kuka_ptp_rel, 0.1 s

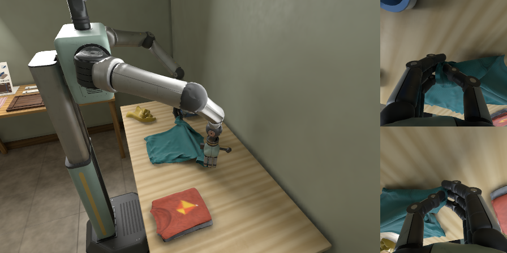R joints 82 39 -124 84 -47 0 -106, 523 -269 81, 1 8 -100, -47 -88 -7, 0, tips 0 -6 142, 23 5 144, 0 12 146, -23 5 144. L joints 81 33 -122 86 -48 -3 -98, 517 210 80, 1 -7 -100, 48 -87 7, 1, tips 0 6 142, 23 -5 144, 0 -13 147, -23 -4 144. Torso joints 917. Base. Camera 134 -1022 897, 28 77 -57, 94 -34 0

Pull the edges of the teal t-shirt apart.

R: PTP_REL {A1 0.07, A2 0.33, A3 -0.15, A4 -0.21, A5 0.42, A6 0.51, A7 -1.27}
L: PTP_REL {A1 0.11, A2 -0.06, A3 -0.22, A4 -0.53, A5 0.36, A6 0.70, A7 -1.60}
L: GRIP(0.0)
